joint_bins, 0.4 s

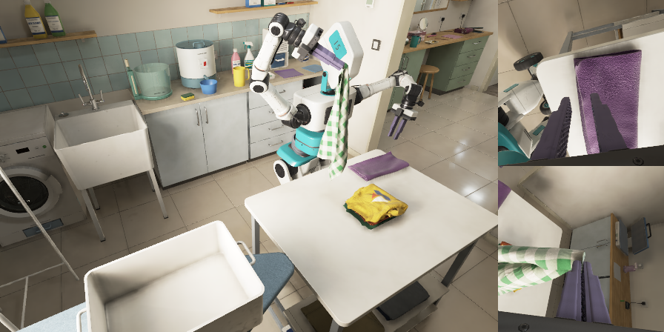R joints 6 137 34 54 -16 95 -86, 368 -326 643, 63 59 -50, 66 -8 74, 2. L joints 131 71 -114 123 -62 88 -51, 340 258 144, -4 -20 -98, 98 -20 0, 28. Torso joints 264. Base. Camera 1058 -1193 952, -68 45 -57, 57 82 -3

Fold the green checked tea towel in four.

128 128 128 128 128 128 128 1 128 128 128 128 128 128 128 57 128 128 128 128
